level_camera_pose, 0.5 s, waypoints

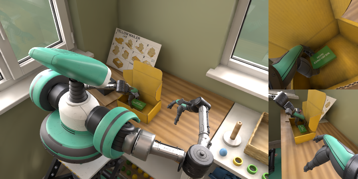R 206 947 832, -42 90 -7, -16 0 99, 96, tips 15 -12 123, 24 105 124, 7 106 125, -10 40 66, -22 39 60. L -12 1054 1042, 0 100 -1, -59 -1 -81, 51, tips 15 -13 125, 24 -80 125, 6 -79 125, -10 -42 56, -22 -42 51. Base. Camera 1886, -1 67 74, 100 1 0
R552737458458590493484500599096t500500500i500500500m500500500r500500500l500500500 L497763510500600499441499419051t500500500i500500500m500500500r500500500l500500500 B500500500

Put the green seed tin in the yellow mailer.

L497767510500600499441499419056t500503500i500497500m500497500l501500500
